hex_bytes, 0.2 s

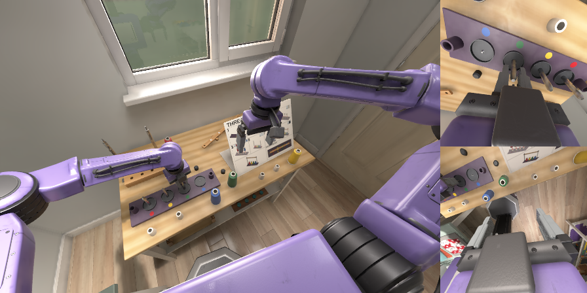R 112 352 317, 0 100 0, 95 0 31, 94. L -173 612 313, 0 100 1, -81 0 -59, 22. Base. Camera 697, 0 76 65, 100 0 0

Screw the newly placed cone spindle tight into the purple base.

8008008008008008000007F68037F97FF8042F6C36800800800
